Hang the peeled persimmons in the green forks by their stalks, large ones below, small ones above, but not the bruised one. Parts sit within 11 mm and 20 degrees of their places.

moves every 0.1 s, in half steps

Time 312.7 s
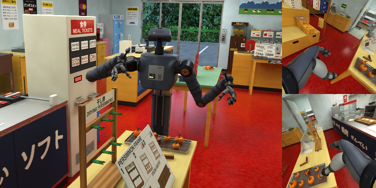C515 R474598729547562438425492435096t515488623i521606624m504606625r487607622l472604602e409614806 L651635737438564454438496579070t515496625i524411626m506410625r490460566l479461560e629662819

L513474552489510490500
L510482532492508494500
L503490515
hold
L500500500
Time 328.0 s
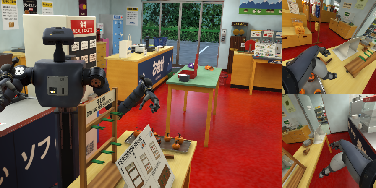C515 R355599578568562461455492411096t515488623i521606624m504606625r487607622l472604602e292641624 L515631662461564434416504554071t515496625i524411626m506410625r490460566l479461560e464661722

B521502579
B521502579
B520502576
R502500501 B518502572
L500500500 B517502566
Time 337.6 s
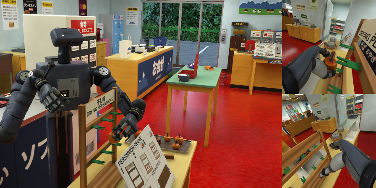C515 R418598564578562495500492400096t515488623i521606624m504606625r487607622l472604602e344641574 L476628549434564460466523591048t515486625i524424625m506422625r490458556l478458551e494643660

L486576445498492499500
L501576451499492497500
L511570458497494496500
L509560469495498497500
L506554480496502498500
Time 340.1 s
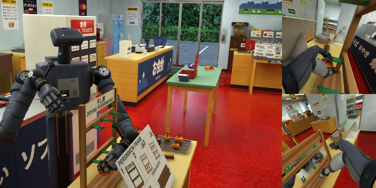C515 R417598564578562495500492400096t515488623i521606624m504606625r487607622l472604602e344641574 L462660536427561467478525594034t521477623i523431624m507425625r490457556l478458551e480648652

L499514502t495491499i500505500m499509499
L502512501t493496500i500502500m499508499
L504510502t492498500i500501500m499507499
Lt492499500i500499500m500506499l501500501
Lt493499499i500498500m500504499r500501502l501501502
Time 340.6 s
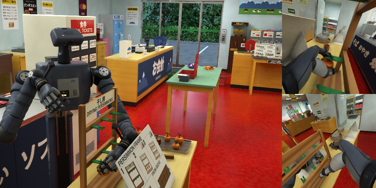C515 R418598564578562495500492400096t515488623i521606624m504606625r487607622l472604602e344641574 L462662536427561468478525594040t517483625i524430625m506425626r490457556l478458551e479649652

L501504503500504500500t495498499r500502504l501501503
L502500501500510500500t498497499r500502504l501501504
L501498498500514500500t499497500r500501504
L499500497500516500500m500504499r500501503l500501503
L499500497500518500500r500501503
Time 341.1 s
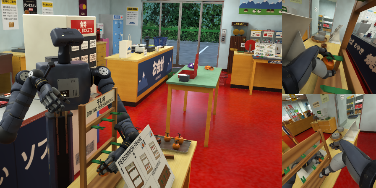C515 R418598564578562495500492400096t515488623i521606624m504606625r487607622l472604602e344641574 L462662536424561476489525596044t515485625i524428625m506424626r490459561l479460556e479646648

L500500500500516500500t500495500
L500498500500510500500t500494499
L500498500500506500500t500496499m500503499
Lt500499500m500501500r500499500
Lt499501500i500499500m500499500r500500499
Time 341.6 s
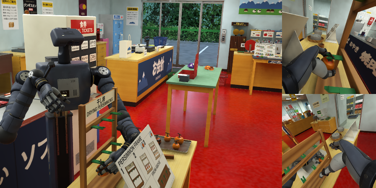C515 R418598564578562495500492400096t515488623i521606624m504606625r487607622l472604602e344641574 L462662536423561481496524597044t516485624i524428625m506424626r490459562l478461557e479642644

Lt499502500i500498500m500498500r500500499
Lt499503500i500496500m500496500r500501500
Lt500505500i500495500m500496500
Lt500510500i500486500m500489499r500500502l500500501
Lt500507500r500500502l500500502
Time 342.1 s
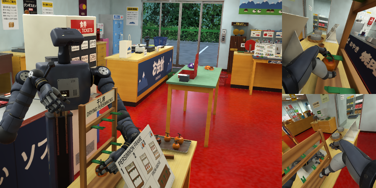C515 R418598564578562495500492400096t515488623i521606624m504606625r487607622l472604602e344641574 L462662536423561481496525597056t515491625i524422625m506418626r490460562l478461557e479642644

Lt500504500i500490500r500500502
Lm500498500r500500502
Lr500500502l501500501
L501502503502494501500t500499500
L501504503503486504500
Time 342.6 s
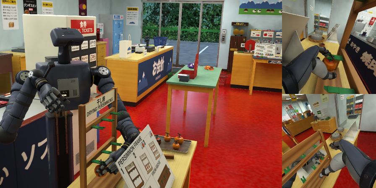C515 R418598564578562495500492400096t515488623i521606624m504606625r487607622l472604602e344641574 L462662536423561479493524597069t515495625i524412625m506411626r490460566l479461559e479642645

L500504504506478505500
L500502504508476506500
L500504504506478505500
L501504503504480505500
L499502502504486502500
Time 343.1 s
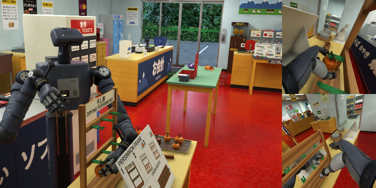C515 R418598564578562495500492400096t515488623i521606624m504606625r487607622l472604602e344641574 L462663536425558468474518595068t515495625i524412625m506411626r490460566l479461559e479649652

L500500500502492501500
hold
hold
hold
L501500498500498500500
L502498496500496500500t500497500i500505500m500504500
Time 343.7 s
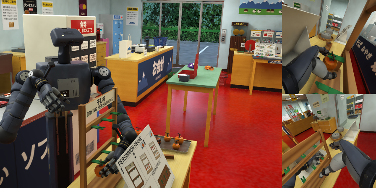C515 R418598564578562495500492400096t515488623i521606624m504606625r487607622l472604602e344641574 L463663536426558465470517594068t515495625i524412625m506411626r490460566l479461559e479650653

L502498496500496500500t500489500i500513500m500512500
Lm500512500
Lt500490500i500505500m500506500
Lt500501500
Lt501494500i499503500m500503499r500500499
Lt501488498i499507499m500507498r500500497l500500497
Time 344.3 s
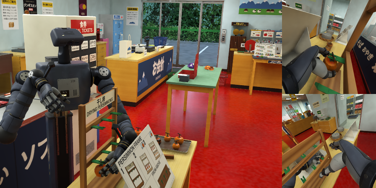C515 R418598564578562495500492400096t515488623i521606624m504606625r487607622l472604602e344641574 L463663535427558464468517593053t515489625i524421625m506421626r490460566l479461559e479650653

Lt501482498i499509499m500508498l501500497
Lr500500497
L500498500t501482497i499510499m500510498r500500497l501499498
L500496500499504502500l500500498
L498496499501510503500i499510499r500500497l500500498
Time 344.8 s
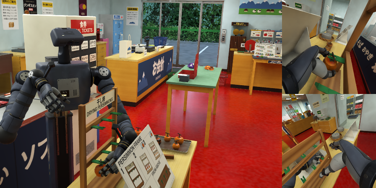C515 R418598564578562495500492400096t515488623i521606624m504606625r487607622l472604602e344641574 L463663535426558465469517594049t515487624i524422625m506423625r490460561l479460555e479650653

L498498499501516503500m500509498r500499497l500500498
L497498501501522503500
L497498501501524503500r500499497l500499498
L496498500499524502500
L497500501499520502500
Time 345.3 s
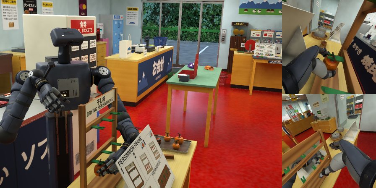C515 R418598564578562495500492400096t515488623i521606624m504606625r487607622l472604602e344641574 L462663536420556479485516598049t515487624i524423625m506423625r490459558l478460553e479643646

L497500501501512503500r500499499l500499499
L499502502500506500500
hold
hold
L502500501
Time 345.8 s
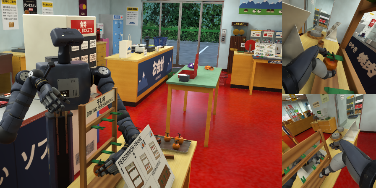C515 R418598564578562495500492400096t515488623i521606624m504606625r487607622l472604602e344641574 L461663536418556485493516598049t515486624i524422625m506423625r490458556l478459551e479640643

hold
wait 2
Lt500491499i500505499m500504499
Lt501500500i500501500m500501500
Lt500501500i500498500m500498500
Lt500503500i500497500m500497500
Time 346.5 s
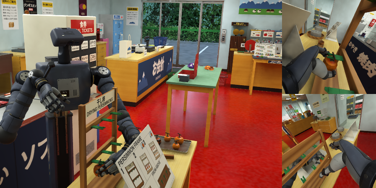C515 R418598564578562495500492400096t515488623i521606624m504606625r487607622l472604602e344641574 L461663536418556485493516598051t516488624i524422625m506422625r490458556l478459551e479640643

Lt500503500i500496500m500496500
Lt500507500i500492500m500492500r500501502l500501501
Lt500507500i500492500m500492500l500501504
Lt500504500r500501506l500501503
Lt500501500i500498500r500501504l501501506
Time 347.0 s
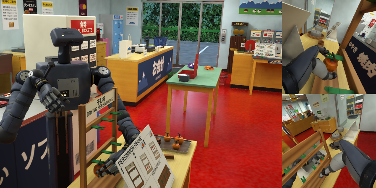C515 R418598564578562495500492400096t515488623i521606624m504606625r487607622l472604602e344641574 L462663536418556485493516598069t515496624i524412626m506412625r490459559l478460554e479641643

Lt500499500l501501504
L506502501500498500500r500500502l501501504
L516502504498492499500r500500502
L526502511496488498500
L533504519496484500500r500500502
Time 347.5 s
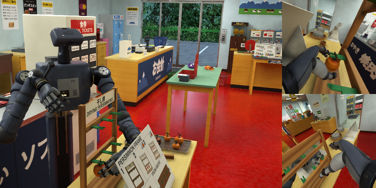C515 R418598564578562495500492400096t515488623i521606624m504606625r487607622l472604602e344641574 L465664537420556480488517598068t515495624i524412626m506412625r490460564l479461559e480643646

L534506527496484500500r500500502
L533508535496486498500e521532556
L529510549496486498500t500501500i500499500m500498500
L524514567496486498500
L522514584496488498500m500499500
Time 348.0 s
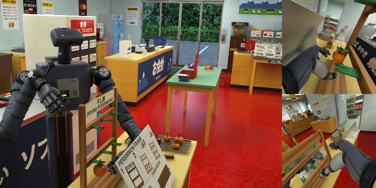C515 R418598564578562495500492400096t515488623i521606624m504606625r487607622l472604602e344641574 L473666548424557467475521595070t515495624i524411626m506410625r490460565l479461559e484653663

L522512600498490499500
L528510607502492501500
L537506607504494502500
L548502602505494503500
L557500598507494504500
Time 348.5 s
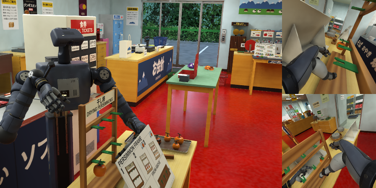C515 R418598564578562495500492400096t515488623i521606624m504606625r487607622l472604602e344641574 L482668575428557462467520592070t515496624i524411626m506410625r490460565l479461559e489659691

L561498595508492502500
L565494592510492503500
L568494590510492503500
L571494589512490502500
L571494589512490502500
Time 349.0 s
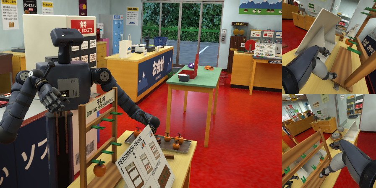C515 R418598564578562495500492400096t515488623i521606624m504606625r487607622l472604602e344641574 L499667599430559461459511590070t515496624i524411626m506410625r490460565l479461559e495653714

L571494589512488502500
L570496586511488501500
L570496586511486501500
L572496587512484502500
L572496587512484502500
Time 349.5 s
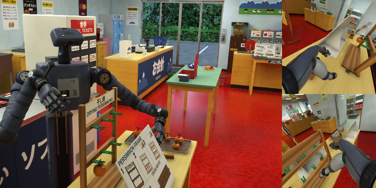C515 R418598564578562495500492400096t515488623i521606624m504606625r487607622l472604602e344641574 L517666620434562459448502586070t515496624i524411626m506410625r490460565l479461559e497643732

L573496585512484502500
L573498585513482500500e501460546
L575498586513480500500
L575498586513480500500
L574498584515478501500
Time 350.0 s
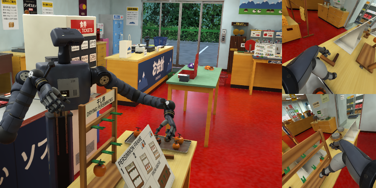C515 R418598564578562495500492400096t515488623i521606624m504606625r487607622l472604602e344641574 L539665645441567455433491574070t515496624i524411626m506410625r490460565l479461559e496634743

L575498582515478501500
L575500582513478500500
L576500584513476500500
L576500584514476498500e505472516
L576500584514476498500
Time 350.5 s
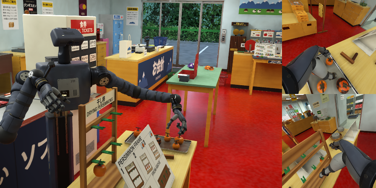C515 R418598564578562495500492400096t515488623i521606624m504606625r487607622l472604602e344641574 L559665668451573452419483556070t515496624i524411626m506410625r490460565l479461559e496628748

L571502580513476500500
L564502572513476500500
L550504555512482499500
L533502535507488499500
L518500521504494500500
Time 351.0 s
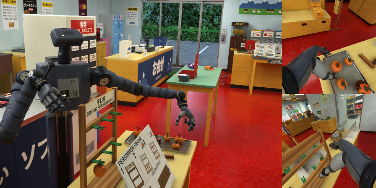C515 R418598564578562495500492400096t515488623i521606624m504606625r487607622l472604602e344641574 L574666684460578451411478539070t515496624i524411626m506410625r490460565l479461559e499623749

L508500511503496499500
L504500505
hold
L502500501
hold
hold
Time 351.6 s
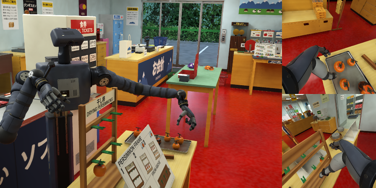C515 R418598564578562495500492400096t515488623i521606624m504606625r487607622l472604602e344641574 L576666686461578452410478537070t515496624i524411626m506410625r490460565l479461559e499623749

hold
L493508492500502500500
L485518481503504499500
L476532467503506499500
L471540460503508499500e497508496
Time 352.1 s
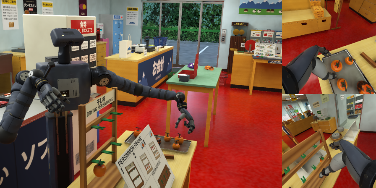C515 R418598564578562495500492400096t515488623i521606624m504606625r487607622l472604602e344641574 L572671681460579454411478540070t515496624i524411626m506410625r490460565l479461559e499624748

L473544466501508498500e497510496
L480540474501506498500
L485542481
L490540486t500495500i500503500m500504500
L491536491t500487500i500511500m500512500
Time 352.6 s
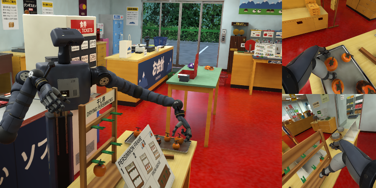C515 R418598564578562495500492400096t515488623i521606624m504606625r487607622l472604602e344641574 L568682675459580456412478543067t515494624i524412626m506412625r490460565l479461559e498628747

L492528494i500511500m500512500
L495518497t500490500i500511500m500511500
Lt500497500i499500500m500501500
Lt500489499i499501500m500503499r500500498l500500498
Lt500482497i499504499m500505498r500500497
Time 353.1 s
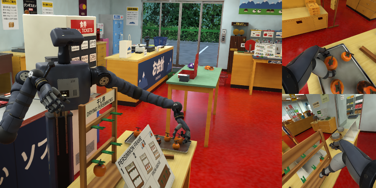C515 R418598564578562495500492400096t515488623i521606624m504606625r487607622l472604602e344641574 L567685675459580456412478543051t516486624i524420626m506420625r490460565l479461558e497630746

Lm500506498l501500497
Lt499482497i499509499m500509498r500500497
L502502501m500510498r500500497l501499498
R500492500e500492500 L502496501l500500498e500492500
R500480500e500480500 L500484500r499500497l500500498e500478500
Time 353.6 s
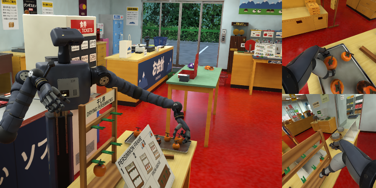C515 R418597564578562495500492400096t515488623i521606624m504606625r487607622l472604602e344640574 L567684675459580456412478543049t515484624i524421625m506420625r491460560l479460555e497629746

R500466500e500466500 L500468500l500500498e500466500
R500456500e503456499 L500452500i500508499r500499497l500499498e502456501
R499446502e507448495 L500442500e501450503
R500448500e505448496 L500444500e501452503
R500454500e501454498 L500454500r499499499l500499498e500456500
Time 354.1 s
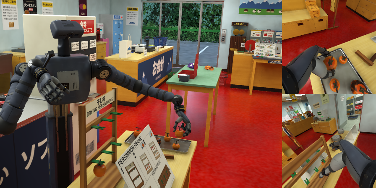C515 R418585564578562495500492400096t515488623i521606624m504606625r487607622l472604602e346629573 L567671675459580456412478543049t515484624i524421625m506420625r491459557l479460553e497618746

R500456500e501456498 L500456500e500456500
R498456499e501458498 L500454500e500456500
R498460499e499462502 L500458500t502483497r500499499e500460500
R499460502e499460502 L498458499e500460500
R499458502e500458500 L498458499e500458500
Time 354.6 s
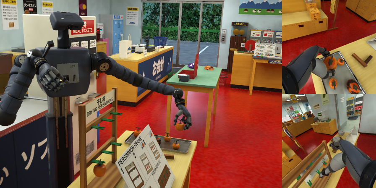C515 R418573564578562495500492400096t515488623i521606624m504606625r487607622l472604602e346617573 L567660675459580456412478543049t515485624i524421625m506420625r490458556l478459551e497607746

R500458500e500458500 L500458500e500458500
R500462500e499462502 L499460502e500460500
R500462500e496462503 L500460500e500460500
R498468499e492466507 L500466500e499462497
R498480499e492478507 L500478500e500472496
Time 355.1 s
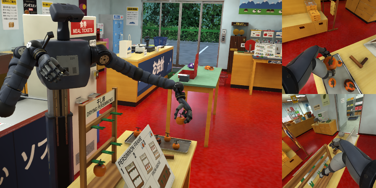C515 R418564564578562495500492400096t515488623i521606624m504606625r487607622l472604602e345607573 L567651675459580456412478543049t515485624i524421625m506420625r490458556l478459551e497596746

hold
hold
R500498500
hold
hold
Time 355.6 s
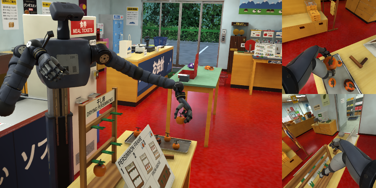C515 R418563564578562495500492400096t515488623i521606624m504606625r487607622l472604602e344606574 L567650675459580456412478543049t515485624i524421625m506420625r490458556l478459551e497594746

L488500489500504500500
L474502475500508500500
L456504459500514500500
L443506445500518500500
L433508434500522500500
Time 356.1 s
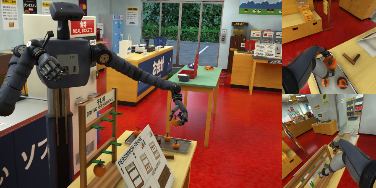C515 R418563564578562495500492400096t515488623i521606624m504606625r487607622l472604602e344606574 L557652665454580461418478552049t515485624i524421625m506420625r490458556l478459551e497596746

L428508426500524500500
L423510422500526500500
L423510422498524499500e511508479
L425510423498524499500
L425508423499522502500
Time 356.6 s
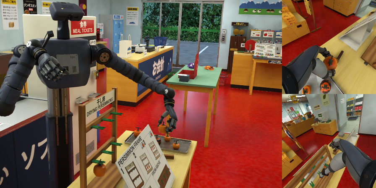C515 R418563564578562495500492400096t515488623i521606624m504606625r487607622l472604602e345606574 L539655647448580471430479568049t515485624i524421625m506420625r490458556l478459551e499598740

L426508421499522502500
L427508419498522499500
L431510417498520499500
L431508417498516499500
L434508414498514499500
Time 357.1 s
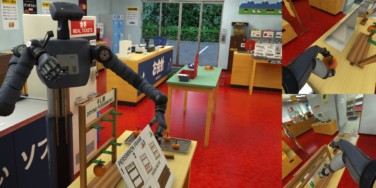C515 R418563564578562495500492400096t515488623i521606624m504606625r487607622l472604602e344606574 L517657623443580482445479581049t515485624i524421625m506420625r490458556l478459551e501607727

L435506412498514499500
L438504411498512499500
L442504409498510499500
L444500408497508496500
L446496404497506496500
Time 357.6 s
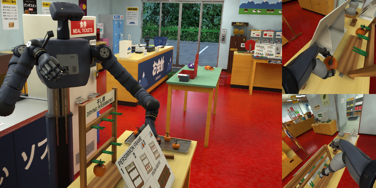C515 R418563564578562495500492400096t515488623i521606624m504606625r487607622l472604602e344606574 L502659599442580486453481586049t515485624i524421625m506420625r490458556l478459551e498616707

L449492403496504495500
L453490404498502495500
L457490410501502494500
L461490414
L464492422501504498500
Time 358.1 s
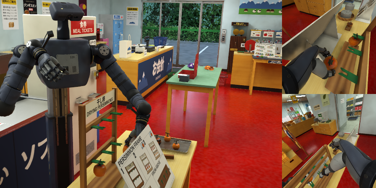C515 R418563564578562495500492400096t515488623i521606624m504606625r487607622l472604602e345606574 L490657575445582488455483588049t515485624i524421625m506420625r490458556l478459551e494619684

L464496431503506499500t503483498i499508499m499509499r500499500
L463506442504510500500
L460512447503512504500
L463514458502512505500
L467512469500510504500t500482497
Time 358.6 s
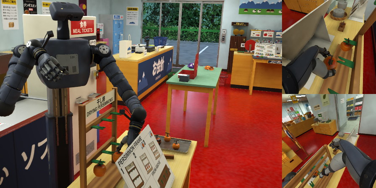C515 R418563564578562495500492400096t515488623i521606624m504606625r487607622l472604602e344606574 L481659562442581495464479591049t517485625i524421625m506420626r490457556l478459551e488617666

L474508480501508503500
L482506486499506502500
L490502493499504502500
L493502496499502502500
L495500497
